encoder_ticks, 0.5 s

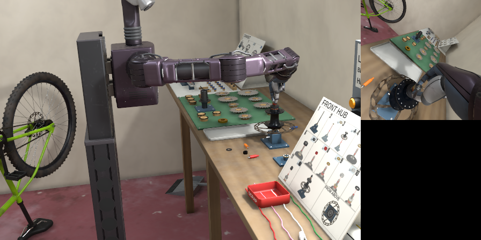R joints 93 32 -96 66 127 -69 -64, 566 -86 181, 0 0 -100, -1 100 0, 9, tips 15 25 104, 13 55 105, 6 37 53, -9 34 48, -18 35 43. Torso joints 663. Base. Camera -21 -1746 673, 12 94 -30, 99 -15 -6
3111,2414,961,2801,3490,1263,1325,9,15,25,104,13,55,105,6,37,53,-9,34,48,-18,35,43,663,0,0,2048

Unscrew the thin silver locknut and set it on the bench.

3152,2464,898,2920,3437,1407,1531,14,14,20,104,13,59,105,5,36,61,-9,34,54,-17,33,49,663,0,0,2048
